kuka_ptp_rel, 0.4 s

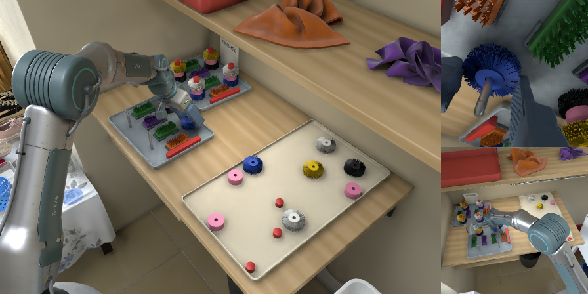R joints -36 37 88 -15 33 30, 622 390 46, 40 12 -91, -29 96 0, 53. Torso joints 25. Base. Camera 155 -412 816, 43 57 -70, 79 -61 -1

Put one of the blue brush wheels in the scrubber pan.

PTP_REL {A1 0.02, A2 0.92, A3 0.69, A4 -0.68, A5 -1.57, A6 0.78}
GRIP(44.2)
